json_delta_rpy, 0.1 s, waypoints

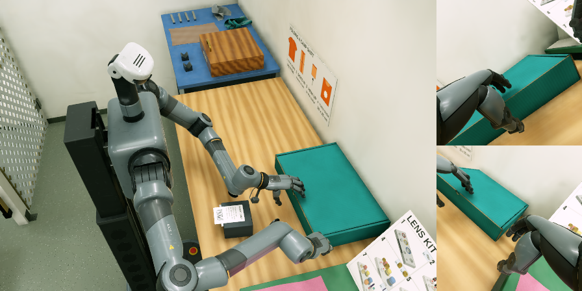R 526 -375 112, -2 20 -98, 97 24 2, 58, tips 16 10 124, 27 84 125, 6 84 125, -16 84 121. L 556 -139 92, 40 -10 -91, -91 8 -41, 80, tips 17 1 124, 28 -95 125, 6 -94 125, -17 -95 121. Base. Camera 150 -935 1214, 12 71 -69, 97 -23 -6

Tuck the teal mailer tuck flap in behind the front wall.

{"right": {"position": {"x": -0.8, "y": 0.3, "z": 1.0}, "rotation": {"roll": -0.2, "pitch": 0.1, "yaw": 0.3}, "grip": 0.59, "thumb": {"thumb_x": 0.1, "thumb_y": -0.1, "thumb_z": 0.0}, "index": {"index_x": 0.4, "index_y": -0.6, "index_z": -0.2}, "ring": {"ring_x": 0.5, "ring_y": 0.2, "ring_z": 0.0}}, "left": {"position": {"x": -1.5, "y": 9.9, "z": -4.1}, "rotation": {"roll": 0.3, "pitch": -0.2, "yaw": -0.7}, "thumb": {"thumb_x": 0.3, "thumb_y": -1.3, "thumb_z": 0.1}, "index": {"index_x": -0.1, "index_y": 0.2, "index_z": 0.0}, "middle": {"middle_x": 0.0, "middle_y": 0.1, "middle_z": 0.0}, "ring": {"ring_x": 0.3, "ring_y": -0.2, "ring_z": 0.0}}}
